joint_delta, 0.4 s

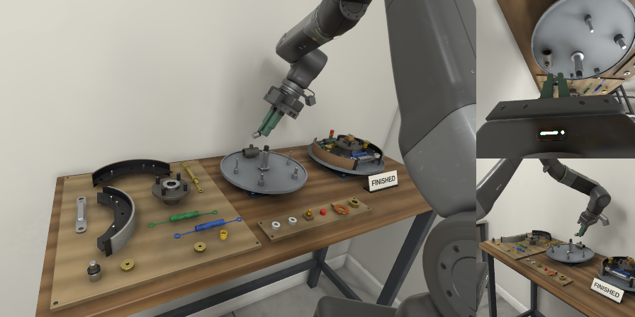R joints -20 53 57 29 76 61, 618 252 120, -22 43 -88, -78 -62 -11, 8. Torso joints 495. Base. Camera -142 242 386, 90 9 -43, 15 -99 9

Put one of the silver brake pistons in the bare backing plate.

R576668307612665506492 B500500500
